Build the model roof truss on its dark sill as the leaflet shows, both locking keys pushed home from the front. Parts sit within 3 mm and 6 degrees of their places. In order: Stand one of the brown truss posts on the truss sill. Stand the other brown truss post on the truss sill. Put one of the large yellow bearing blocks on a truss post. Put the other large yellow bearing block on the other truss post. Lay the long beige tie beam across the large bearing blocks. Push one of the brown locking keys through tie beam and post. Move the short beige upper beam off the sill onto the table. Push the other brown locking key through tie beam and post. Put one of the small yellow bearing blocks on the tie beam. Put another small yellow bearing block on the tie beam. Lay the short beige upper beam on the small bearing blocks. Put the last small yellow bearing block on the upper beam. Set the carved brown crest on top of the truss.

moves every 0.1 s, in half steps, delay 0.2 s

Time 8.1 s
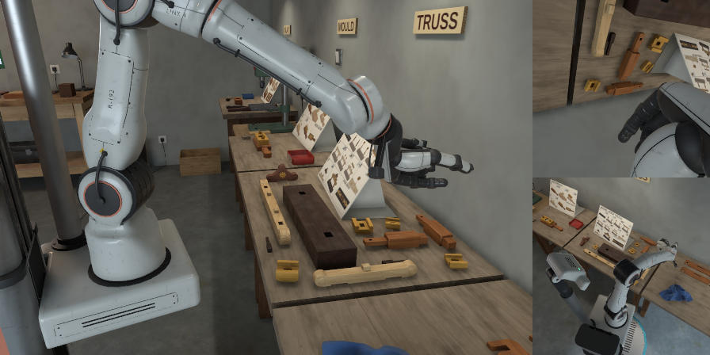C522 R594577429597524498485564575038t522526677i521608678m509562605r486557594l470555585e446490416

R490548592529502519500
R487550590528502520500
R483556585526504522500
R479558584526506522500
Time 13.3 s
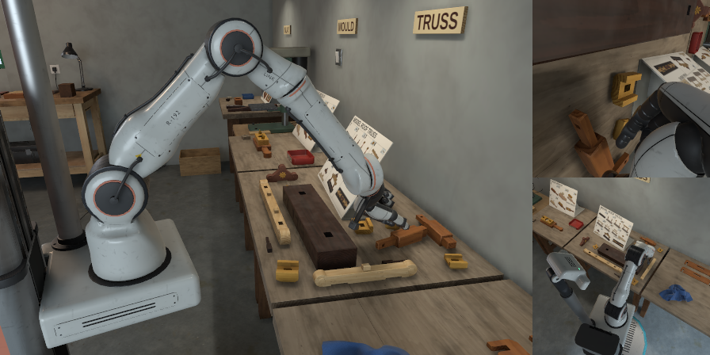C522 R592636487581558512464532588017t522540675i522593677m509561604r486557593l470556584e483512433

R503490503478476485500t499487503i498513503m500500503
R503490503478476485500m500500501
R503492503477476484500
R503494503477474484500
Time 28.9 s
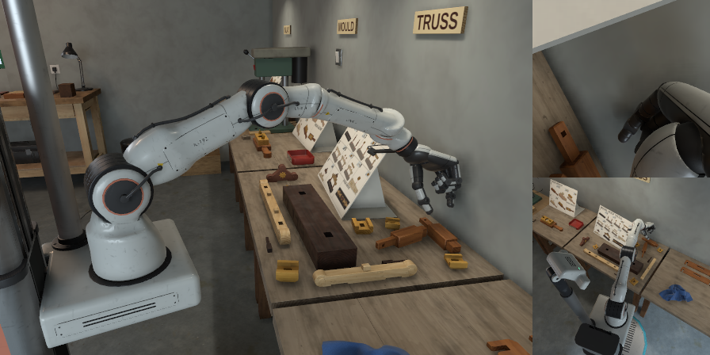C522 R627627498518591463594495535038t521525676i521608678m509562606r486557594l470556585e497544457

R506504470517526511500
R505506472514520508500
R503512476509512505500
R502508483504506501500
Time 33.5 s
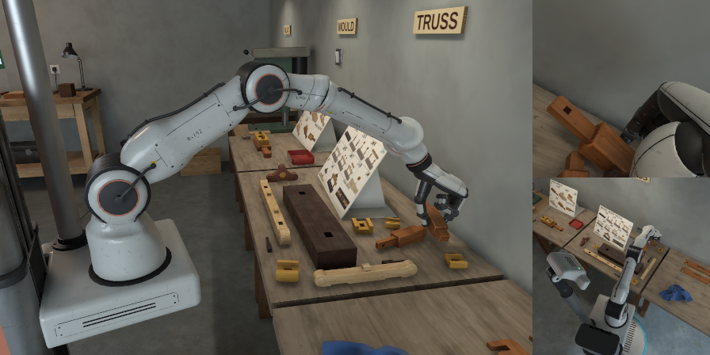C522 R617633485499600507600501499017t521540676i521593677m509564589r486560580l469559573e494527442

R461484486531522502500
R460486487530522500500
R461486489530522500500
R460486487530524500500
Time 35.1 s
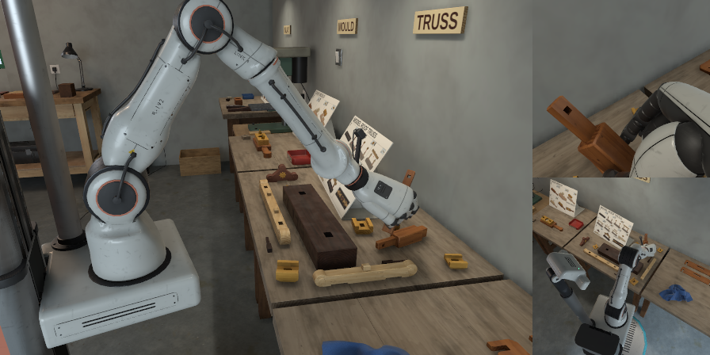C522 R586622480538568563577515438017t521540676i521593677m509564589r486560580l469559573e467500434

R440490496517532488500
R439488498514532485500
R438490499511532485500
R433490498509530484500
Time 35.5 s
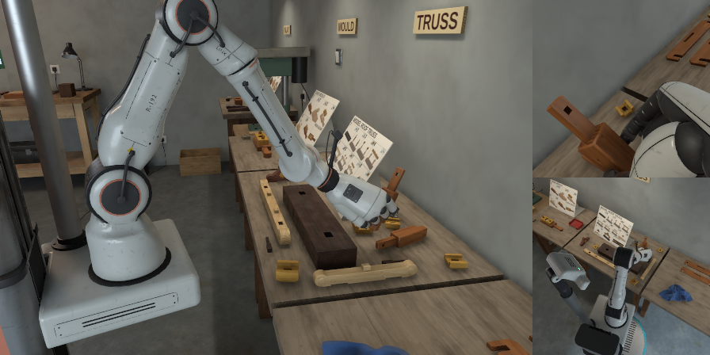C522 R575619479557556560562518424017t521540676i521593677m509564589r486560580l469559573e460497437

R432490499505530483500
R431490501502532480500
R429490502501532479500
R432492502496530477500
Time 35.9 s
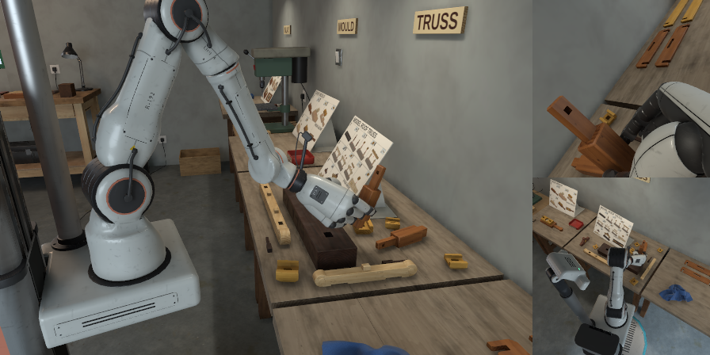C522 R563617477574547549547517413017t521540676i521593677m509564589r486560580l469559573e456497442

R434494504494528478500
R439500503491526478500
R448506503489522479500
R465518503492514485500
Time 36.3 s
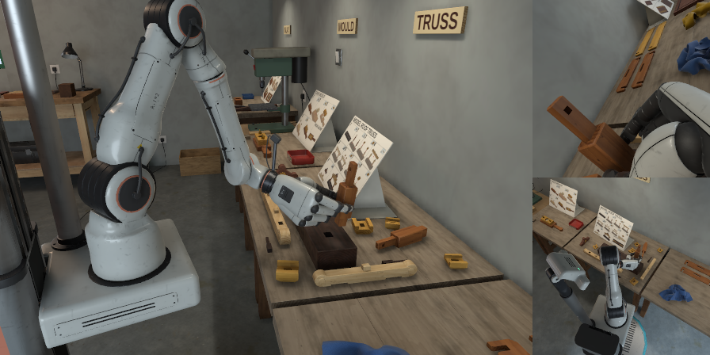C522 R546614476590534526525507403017t521540676i521593677m509564589r486560580l469559573e452503458

R480526501495508490500
R494518500
R499506501
R500500500
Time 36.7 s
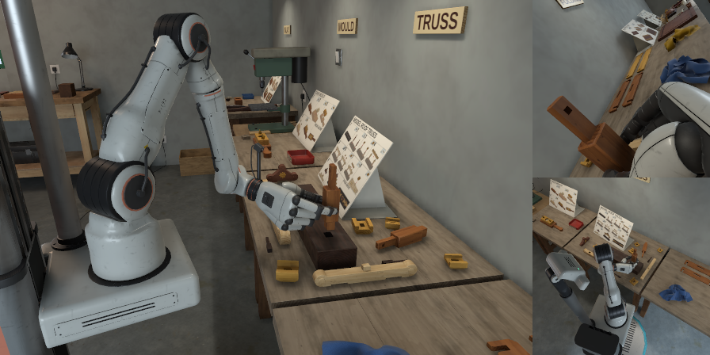C522 R539618475595527515516499401017t521540676i521593677m509564589r486560580l469559573e454510468

hold
hold
hold
R499504499
R500508500503500500500
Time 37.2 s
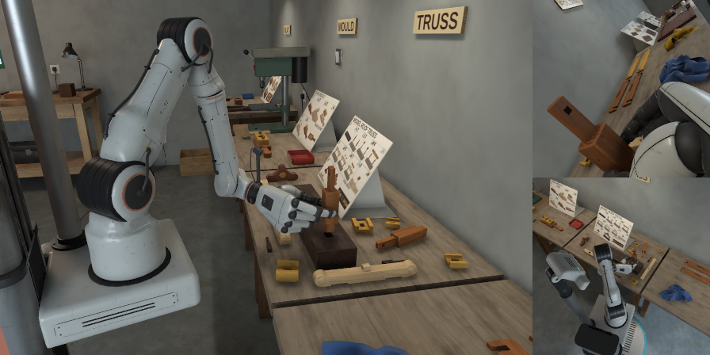C522 R540618475595526515516499401017t521540676i521593677m509564589r486560580l469559573e454510468

R499512501
R499510501
R499508499
R500506497
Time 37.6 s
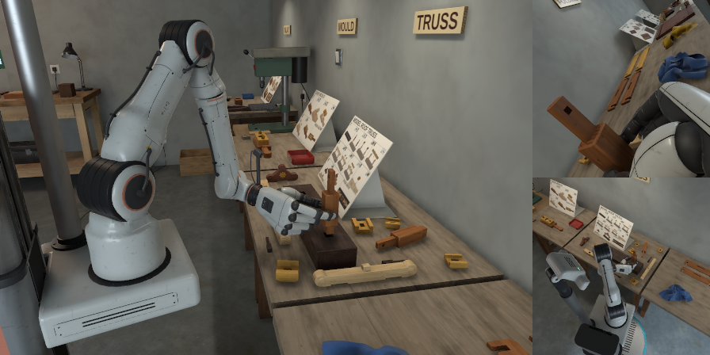C522 R540621476595526515516501401017t521540676i521593677m509564589r486560580l469559573e454511469

R500506497
R499506499
R499504499
R500506497
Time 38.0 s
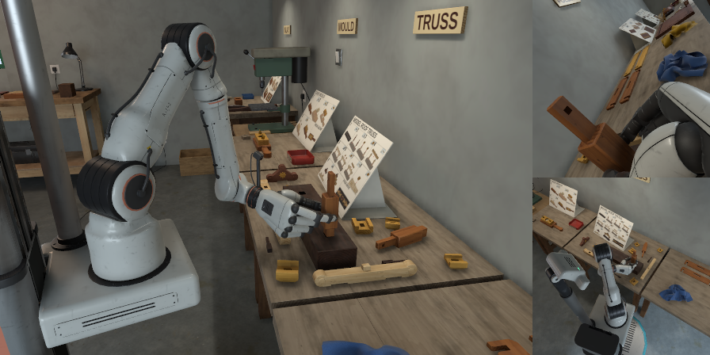C522 R540623476595526515516500401017t521540676i521593677m509564589r486560580l469559573e455513471

R500516497
R500526497
R499522499
R499514499
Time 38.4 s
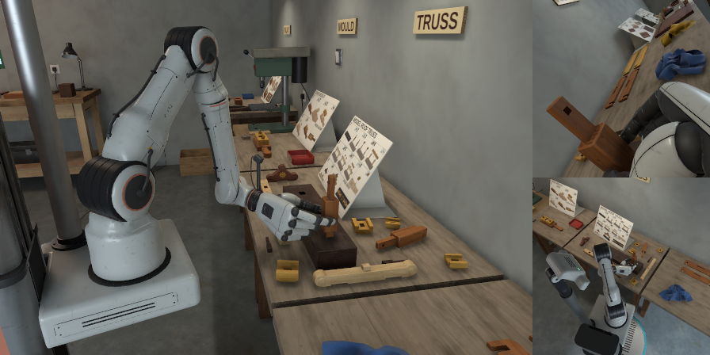C522 R540626476595526515516501401017t521540676i521593677m509564589r486560580l469559573e457516473

R497508497
R500506497
R500504497
hold
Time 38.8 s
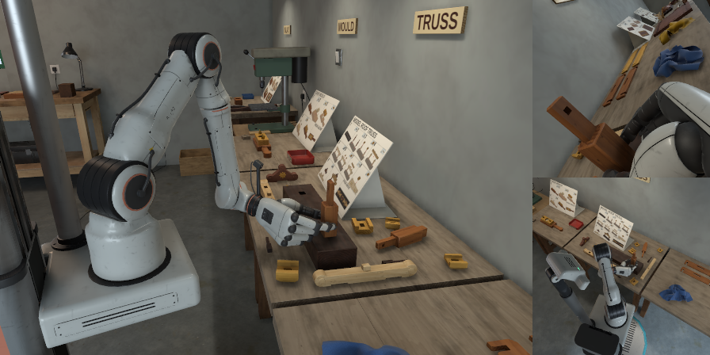C522 R539629476595526515516500401017t521540676i521593677m509564589r486560580l469559573e458518475

hold
Rt502519495i503481495
Rt500506499i501493499
Rt500499500i500501500
Rt500499500i500501500
Rt500499500i500502500
Rt500498500i500502500
Rt500494500i500505500m500499502r500499502l500499502
Rt500488500i500510500m500499507r500498506l500500504
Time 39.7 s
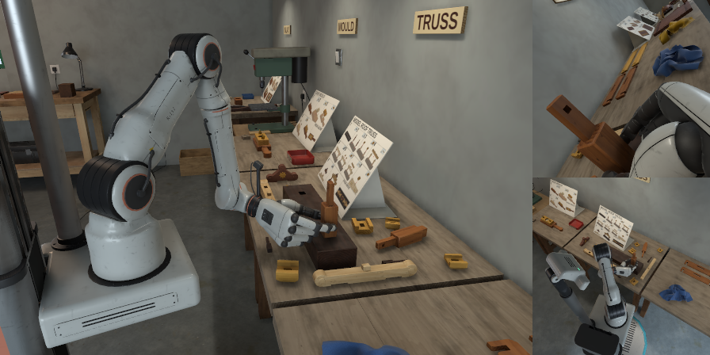C522 R539629476595526515516500401021t522538676i521596678m509564589r486560580l469559573e458518475

Ri500509500m500497511r500499505l501497507
Ri500506500m500498510r500498509l501499504
Rm500500508l501497505
Rr500499506l501498504
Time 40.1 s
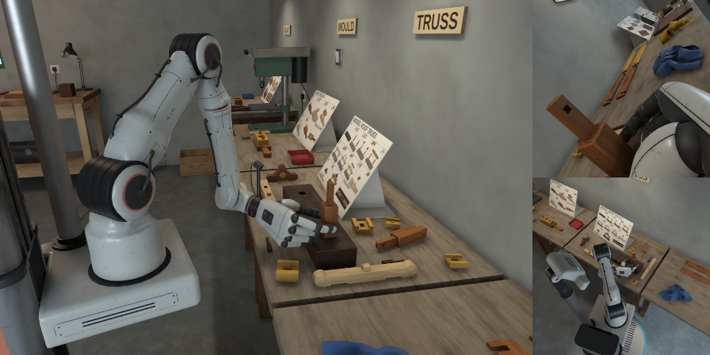C522 R540629476595526515516500401036t522526676i521606678m509561599r486559586l469557578e458518475

Rm500501503l501498504
Rr500500502l500500503
hold
hold
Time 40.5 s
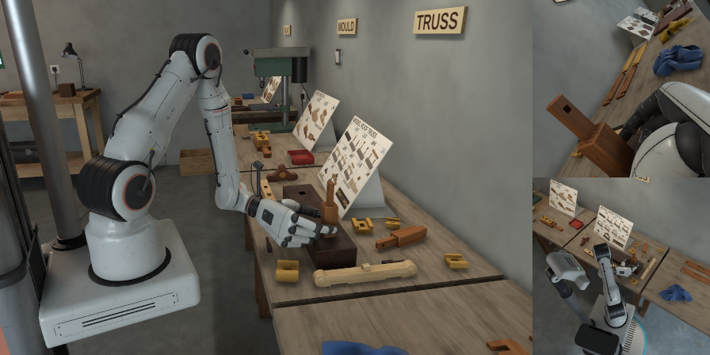C522 R540629476595526515516500401038t522525676i521607678m509562605r486557594l470555584e458518475

R496496499
R483486498
R466472498497496500500
R454454506490488499500
R451442514486480498500
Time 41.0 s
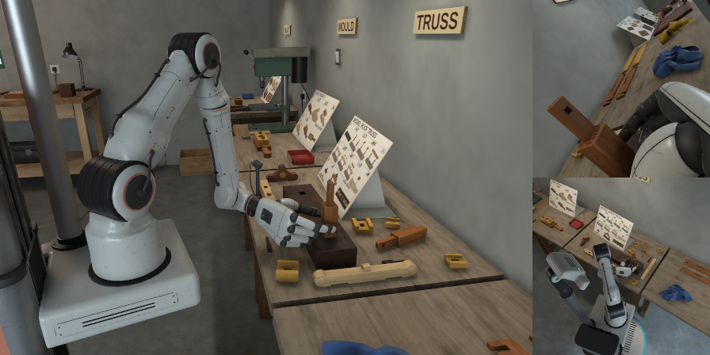C522 R537628476595526516516500401038t522525676i521607678m509562605r486557594l469555585e455515474

R461444524480476498500
R473448529477472498500
R484454532476472497500
R494458533477472495500
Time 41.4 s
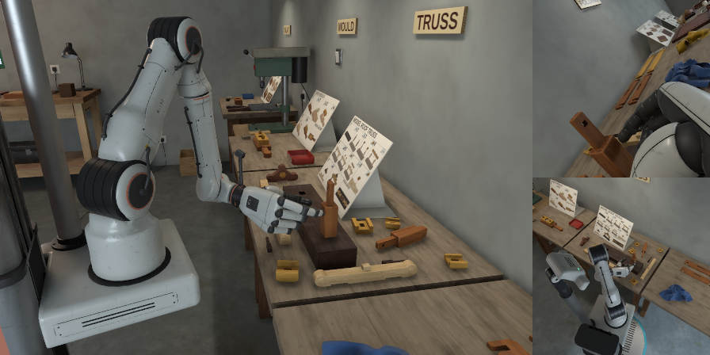C522 R527616481592529527531488406038t522525676i521607678m509562605r486557594l469555585e445506468

R500464535476472494500
R505468535474472495500
R510470536476474494500
R514472535476474494500
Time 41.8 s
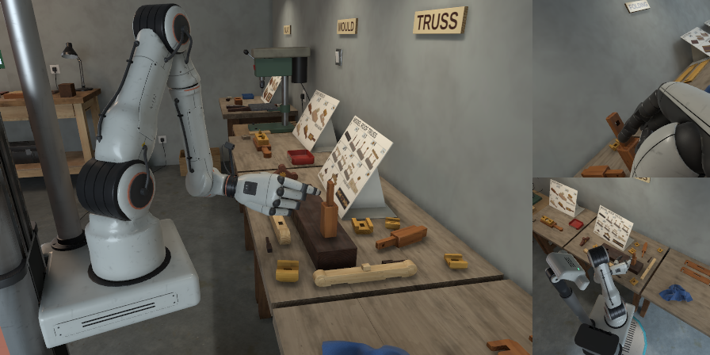C522 R526608489586533540549470418038t522525676i521607678m509562605r486557594l469555585e443502462

R518474536474474492500
R522474535476474491500
R528478534476474491500
R532478533474474490500
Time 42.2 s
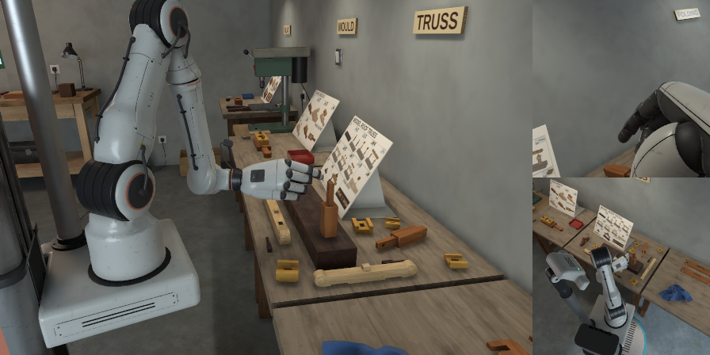C522 R529603498579538549562453437038t522525676i521607678m509562605r486557594l469555585e445499457

R536478531474476490500
R538480527476478488500
R542480525474476487500
R545482523475476485500
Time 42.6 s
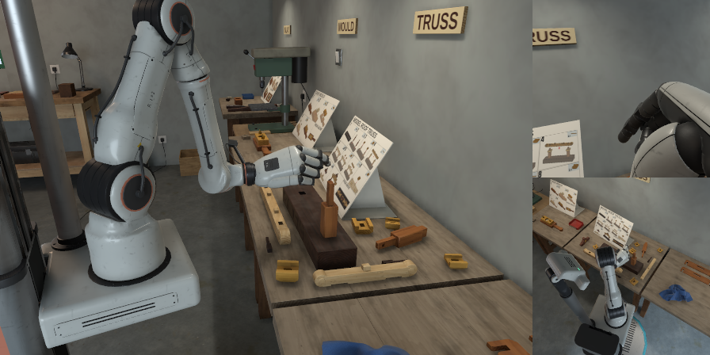C522 R536599506572542555567438459038t522525676i521607678m509562605r486557594l469555585e449498452

R546482515475478485500
R546484513475480485500
R546486510475480485500
R547488505474480484500
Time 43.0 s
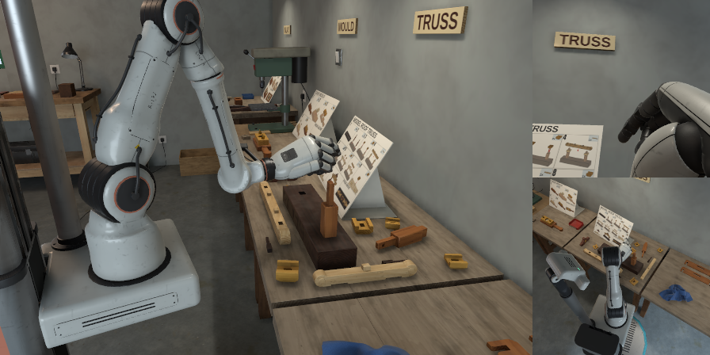C522 R544596511568546558565427481038t522525676i521607678m509562605r486557594l469555585e453498448

R544490500475480485500
R541492497475480485500
R541494494475482482500
R541496492475482482500
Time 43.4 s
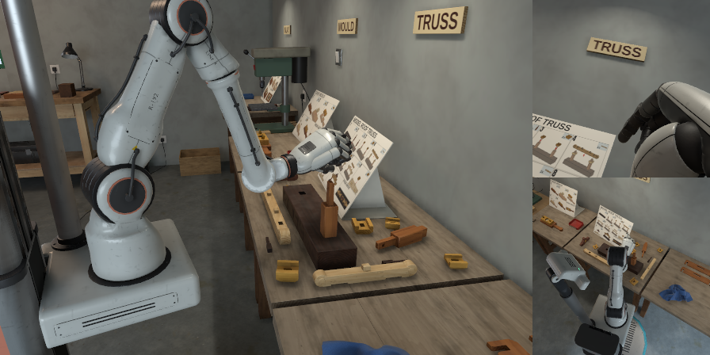C522 R555593513564550558556418509038t522525676i521607678m509562605r486557594l469555585e460499441

R538500489474482484500
R535504486474482484500
R532508483473482485500
R531510482473482485500
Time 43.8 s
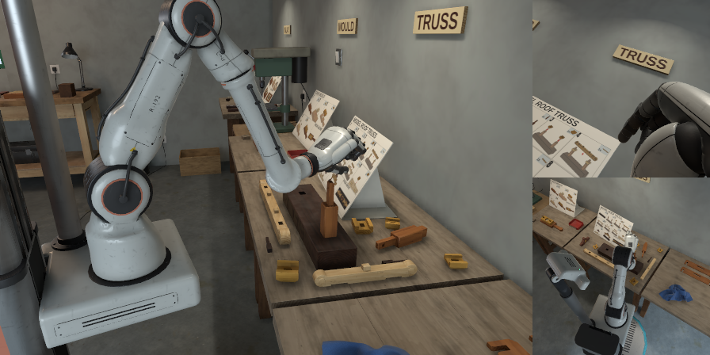C522 R563594512563553557542415532038t522525676i521607678m509562605r486557594l469555585e465500437

R529510481473482485500
R526514478473482485500
R525516477473482485500
R525520474473482485500
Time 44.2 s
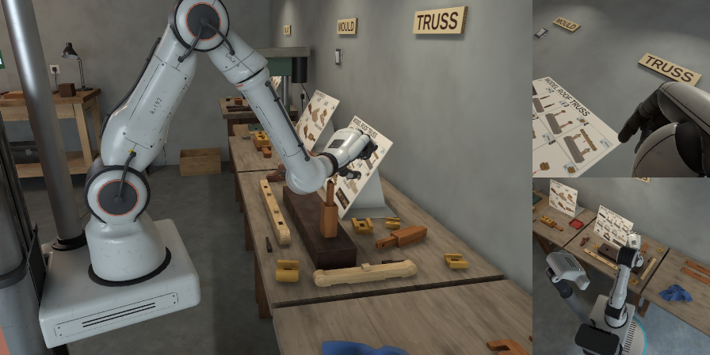C522 R570597509562557554526420554038t522525676i521607678m509562605r486557594l469555585e469501433

R523522475473482485500
R520524475473482485500
R519526474471484487500
R519526471471484487500
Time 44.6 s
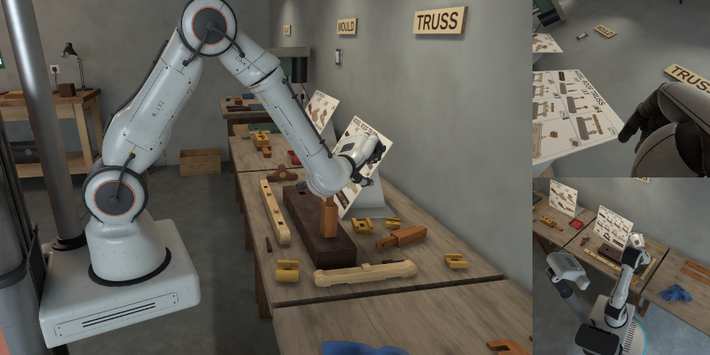C522 R575602504562561550508432573038t522525676i521607678m509562605r486557594l469555585e474504429

R517528470471482487500
R517532470471482490500
R519534471471482490500
R519536471471484487500
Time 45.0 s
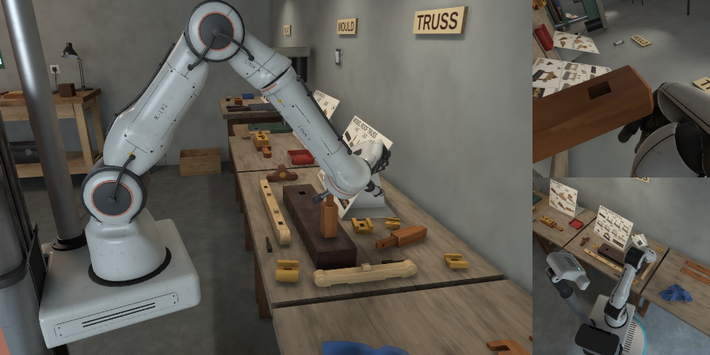C522 R579609498563564544491449586038t522525676i521607678m509562605r486557594l469555585e478506427

R517538470473484488500
R517538470471482490500
R519540471471482490500
R519542474471482490500
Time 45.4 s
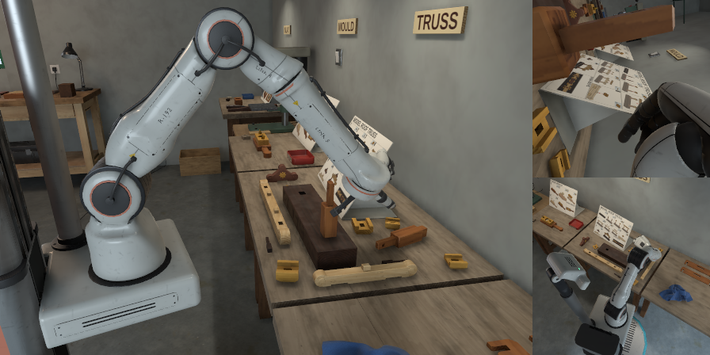C522 R584617491563567539476470592038t522525676i521607678m509562605r486557594l469555585e482510425

R518544475473484491500
R516542480477486492500
R514536488483488495500
R511530494487492496500
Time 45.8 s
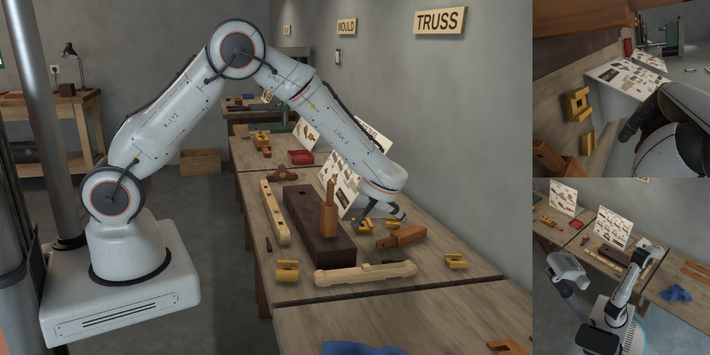C522 R589627485564569533462491592038t522525676i521607678m509562605r486557594l469555585e487515425

R506516497
hold
R497496500
hold
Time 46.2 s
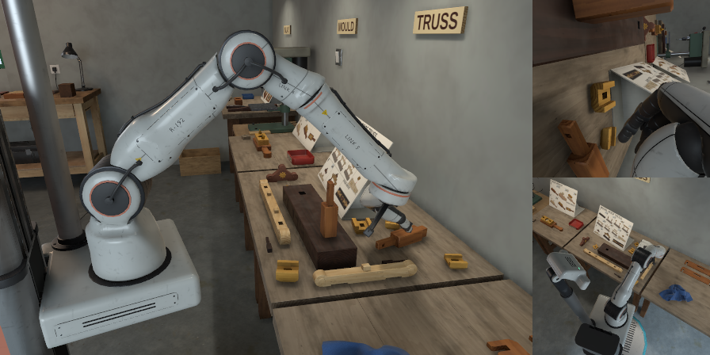C522 R591633484564570531457499590038t522525676i521607678m509562605r486557594l469555585e490517426

hold
hold
R504510501t500501500
R511522505t500508499i501493499m500500499r500500498l501500499
R519536509t500502500i500498500m500500501r499500500l501500500
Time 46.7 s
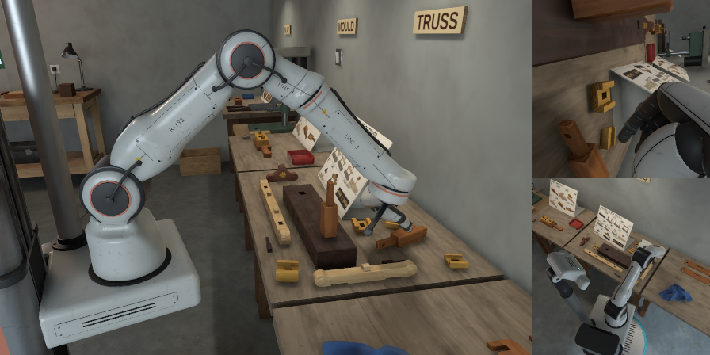C522 R591633484564570531457499590038t522525676i521607678m509562605r486557594l469555585e490518426

R524542512t500506500i500495500m500500499r500500499l501500500
R524546512t501515498i501486498m500500496r500501497l500501497
R523540511t500502500i500497500m500500501r500500501l500501500
R516528507499500499500t499494501i499505501m500500502l500500501
